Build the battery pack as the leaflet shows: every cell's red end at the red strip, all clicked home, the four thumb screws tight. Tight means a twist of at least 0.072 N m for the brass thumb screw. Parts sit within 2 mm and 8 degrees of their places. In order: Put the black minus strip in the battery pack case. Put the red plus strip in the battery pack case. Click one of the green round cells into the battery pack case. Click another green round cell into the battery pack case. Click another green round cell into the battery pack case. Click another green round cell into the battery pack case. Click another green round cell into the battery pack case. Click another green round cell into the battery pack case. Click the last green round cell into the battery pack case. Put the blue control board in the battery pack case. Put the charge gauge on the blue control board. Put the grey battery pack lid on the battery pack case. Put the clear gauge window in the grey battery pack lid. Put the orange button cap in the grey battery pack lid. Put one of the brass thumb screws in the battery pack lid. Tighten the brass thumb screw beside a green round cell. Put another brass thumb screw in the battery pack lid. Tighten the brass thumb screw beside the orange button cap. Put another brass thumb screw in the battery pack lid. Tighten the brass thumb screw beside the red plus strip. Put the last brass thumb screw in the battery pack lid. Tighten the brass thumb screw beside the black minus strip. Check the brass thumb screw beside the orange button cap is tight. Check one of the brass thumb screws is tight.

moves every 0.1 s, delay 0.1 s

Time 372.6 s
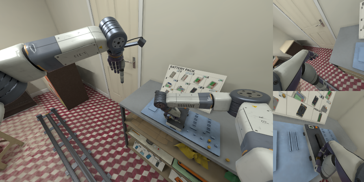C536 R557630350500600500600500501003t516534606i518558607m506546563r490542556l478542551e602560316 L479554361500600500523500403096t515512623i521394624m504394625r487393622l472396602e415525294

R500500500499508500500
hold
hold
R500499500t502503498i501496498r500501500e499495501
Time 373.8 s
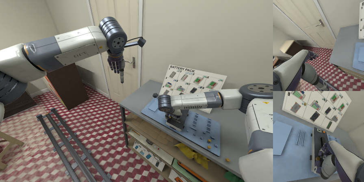C536 R557629351500600499578501562008t516531606i518563607m506544567r490541560l478540554e613553307 L479554361500600500523500403096t515512623i521394624m504394625r487393622l472396602e415525293

R500500501501442501500m500499505r500500502l500499504
R500500501500443501500m500500502r500500502l501499504
R500500501500444501500m500500502r500500502
R500500501501448501500m500500502r500500502
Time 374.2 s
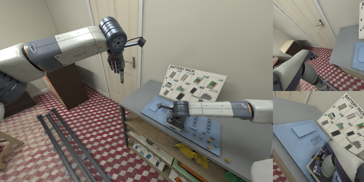C536 R557629351500600499512501599007t517531606i518563607m506544572r490541563l479539558e627555289 L479554361500600500523500403096t515512623i521394624m504394625r487393622l472396602e415525294

R500500501501453501500r500500502l500500501e515500472 Le500500500
R500500501500457501500
R499499502500461502500
R499500502500464502500
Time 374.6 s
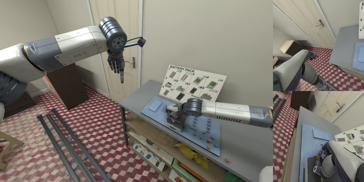C536 R557629351501600499451501587007t517531606i518563607m506544574r490541565l479539560e631555281 L479554361500600500523500403096t515512623i521394624m504394625r487393622l472396602e415525294

R500500502500465501500
R500500501500465501500
R499500501500464501500e495505510 Le500500500
R499500500501463501500
